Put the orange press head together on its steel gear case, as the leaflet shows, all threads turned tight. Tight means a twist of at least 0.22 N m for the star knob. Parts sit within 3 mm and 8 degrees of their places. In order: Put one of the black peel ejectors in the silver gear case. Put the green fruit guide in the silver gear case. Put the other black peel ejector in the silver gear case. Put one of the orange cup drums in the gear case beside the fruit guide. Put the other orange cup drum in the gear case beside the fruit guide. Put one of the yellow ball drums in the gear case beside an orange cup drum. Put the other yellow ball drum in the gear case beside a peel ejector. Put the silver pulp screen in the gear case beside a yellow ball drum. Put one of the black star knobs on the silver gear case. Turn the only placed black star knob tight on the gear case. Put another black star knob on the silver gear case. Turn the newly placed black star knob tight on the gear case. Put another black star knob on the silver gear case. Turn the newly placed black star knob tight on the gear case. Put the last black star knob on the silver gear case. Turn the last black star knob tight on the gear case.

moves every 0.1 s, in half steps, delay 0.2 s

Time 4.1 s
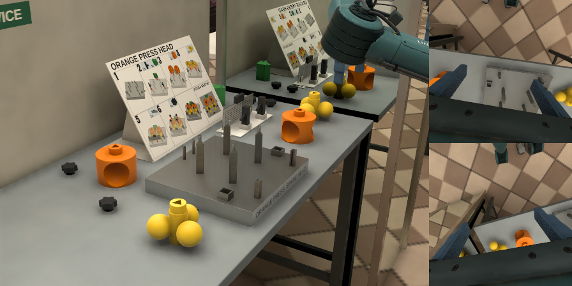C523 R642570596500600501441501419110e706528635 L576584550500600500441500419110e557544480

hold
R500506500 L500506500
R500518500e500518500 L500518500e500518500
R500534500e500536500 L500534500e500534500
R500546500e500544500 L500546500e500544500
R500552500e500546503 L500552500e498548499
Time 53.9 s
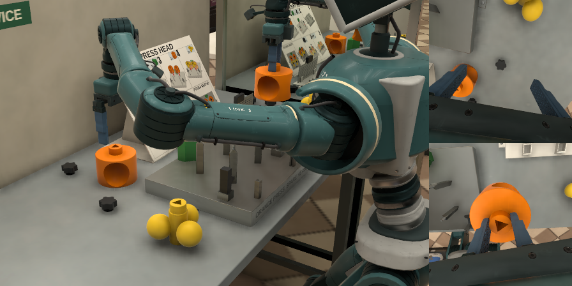C523 R537596609500600500533500594034e604557648 L448608519500600500449500414110e478573453

R424498426499472502500e410478457
R422498428500472503500e413482451
R424498432500474503500e417488449
R436498442499478502500
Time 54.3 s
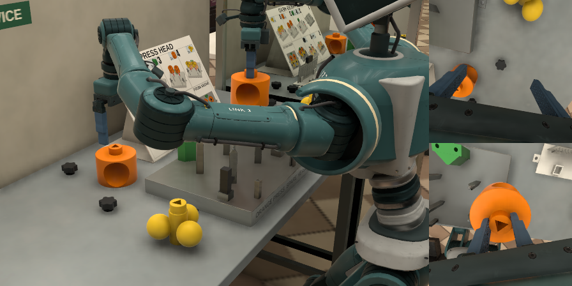C523 R520596592500600500512500599034e582551640 L448608519500600500449500414110e478573453

R454500458500484500500
R473498476500490500500
R488498490
hold
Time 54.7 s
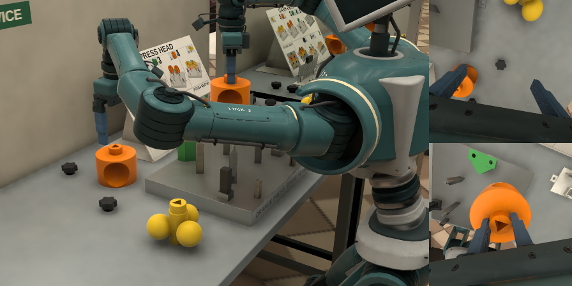C523 R508597580500600500497500600034e567550630 L448608519500600500449500414110e478573453

hold
R500498500
hold
R500500500
R500514497500498500500
R498530496501498498500
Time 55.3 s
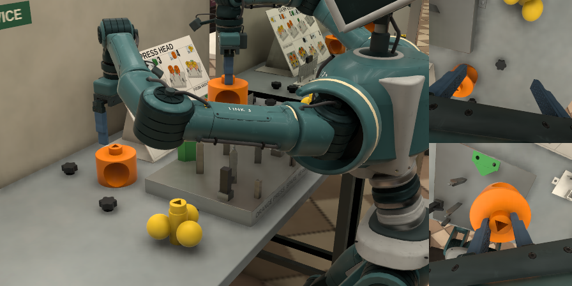C523 R507597579500600500496500600034e565550629 L448608519500600500449500414110e478573453

R500538497
R498536499
R500536500
R500532500
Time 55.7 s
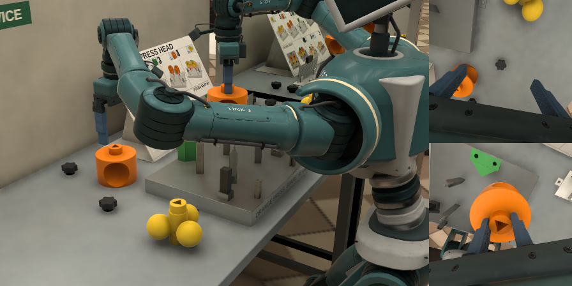C523 R507603579501600501495500600034e564552629 L448608519500600500449500414110e478573453

R500518500
hold
R500498500
hold
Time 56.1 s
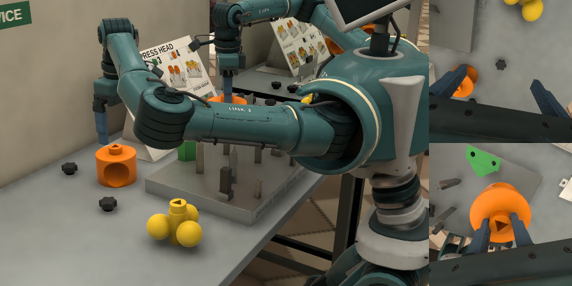C523 R507609579501600501495500600034e563555630 L448608519500600500449500414110e478573453

R500502500
R500526500
R500552500
R500566500
R498568499e490522502
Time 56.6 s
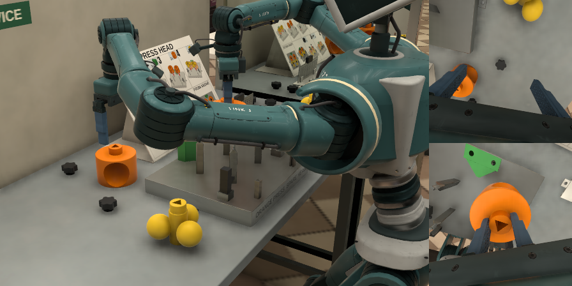C523 R507613579501600500495500600034e562556631 L448608519500600500449500414110e478573453

R498556499
R498536499502500501500
R498520499
hold
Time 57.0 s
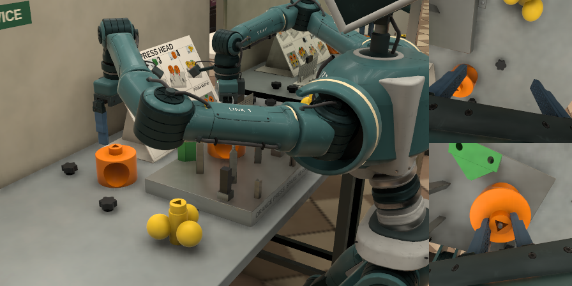C523 R507628579501600501496499600034e560562632 L448608519500600500449500414110e478573453

hold
hold
R498502499500500500518
hold
R500502500
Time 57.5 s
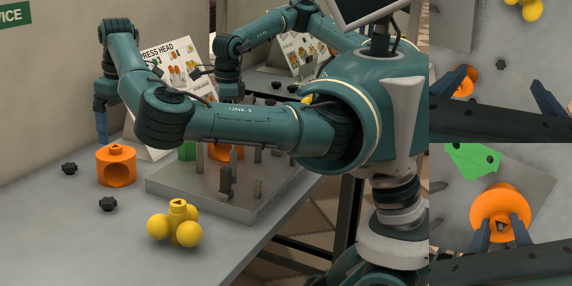C523 R507628579501600501496499600034e560562632 L449608519500600500449500414110e478573453

hold
R502484501 L495504515500490500460
R502456501 L486516541500474500460
R506436511 L478526565500460500460
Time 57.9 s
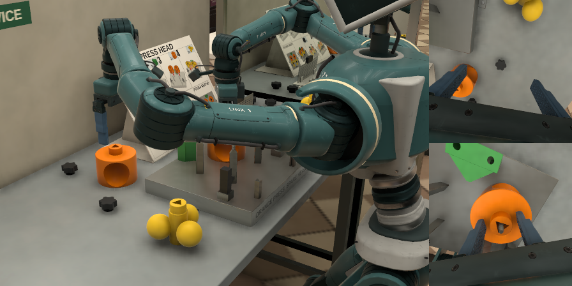C523 R507629579500600501496499600052e560562632 L448608519500600500449500414110e478573453

R516436530 L473530580500448500460
R529448555 L469532587500442500466
R544468578 L470534590500442500500
R552482590499500502500 L470534590502442501500
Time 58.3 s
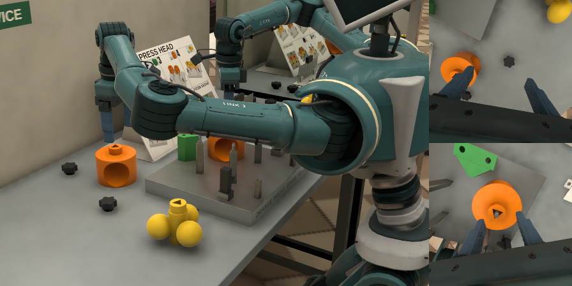C523 R509615583500600501495499600052e568557635 L443614534500600500481500402079e474573471

R552486593 L471534589502442501500
R552486593e587512541 L471532583502446501500
R552488593e586512532 L475526568500454500500
R549488584e576516526 L485516545502470501500
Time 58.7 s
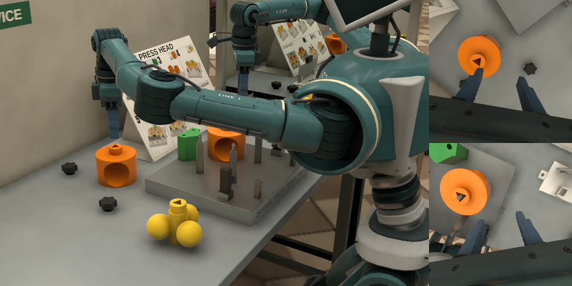C523 R519611600499600500496500600052e582559644 L437620551500600500520500402058e473575487

R540488569e561516518 L494508519500486503500
R527492545e539510510
R511498520
R502500504500500500500
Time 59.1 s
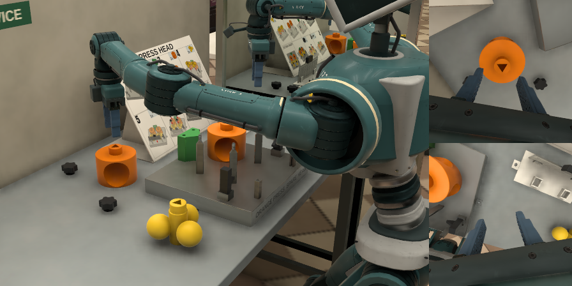C523 R529608619499600500495500600052e599563650 L434624562500600500543500410058e476577500

hold
hold
L503520500501502498500
L504540498
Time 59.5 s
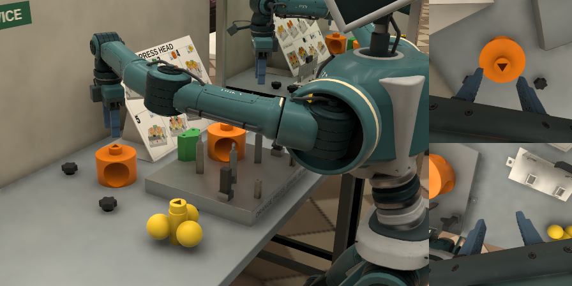C523 R531608621499600500495500600052e601563650 L434624562499600500543500410058e476577500

L504548498
L504544498
L503540500
L500534500
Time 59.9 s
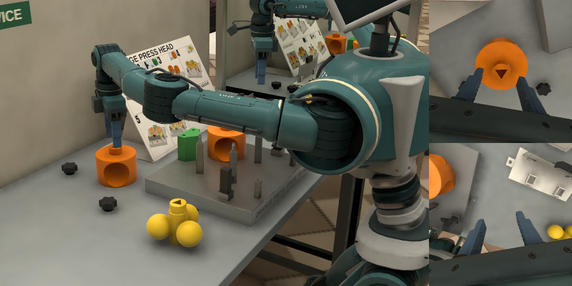C523 R531608621499600500495500600052e601563650 L435632561500600500542500409058e475580498

L500520500
hold
hold
L500498500500500500460
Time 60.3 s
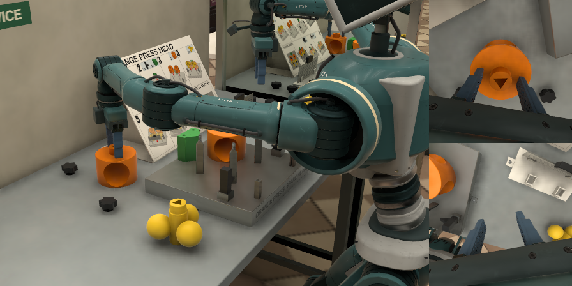C523 R531608621499600500495500600052e601563650 L435639561500600500542500409058e474583498

L500500500500500500460
L500500500500500500460
L500500500500500500460
L500500500500500500461
hold
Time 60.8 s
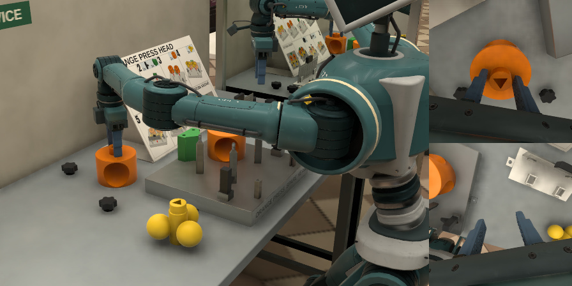C523 R531608621499600500495500600052e601563650 L435638561500600500542500409039e474583498

hold
hold
L500470500
L500440500
L500420500
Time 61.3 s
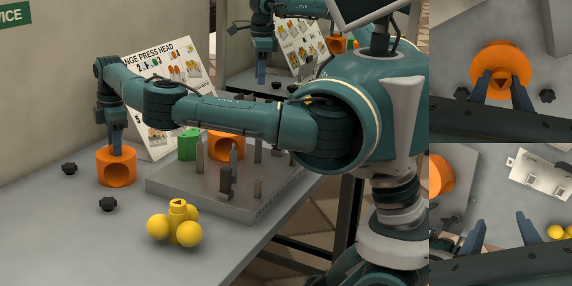C523 R531608621499600500495500600052e601563650 L435638561500600500542500409034e474583498

L500416500
L500416500
L503418500
R500500500 L513418498500502500500
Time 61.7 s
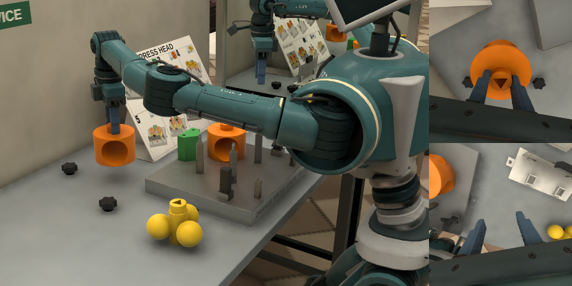C523 R531608621499600500495500600052e601563650 L435621561500600500542500409034e475576499

L528420495
L549428492500504500500
L570442486500508500500e500466455
L587464482500508500500
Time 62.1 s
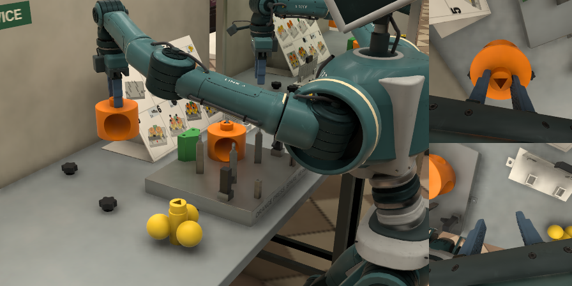C523 R530608621499600500495500600052e601563650 L439604561500600500541500409034e477568500

L599482480500508500500
L605494480500510497500
L608498479500510497500
L608500479498510499500
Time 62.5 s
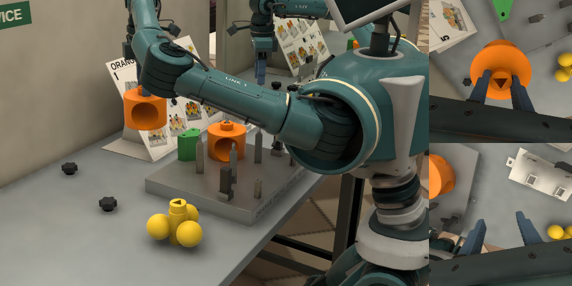C523 R530608621499600500495500600052e601563650 L459597557499600500535501406034e477563488

L606498481498510499500e503490476
L588498484500508497500e504488483
L566500488501506498500
L541500493501504498500
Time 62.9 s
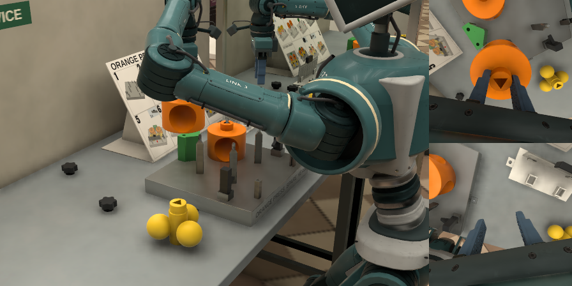C523 R531608621499600500495500600052e601563650 L481597553500600500527500404034e476562481

L517498496
L506498500
hold
hold
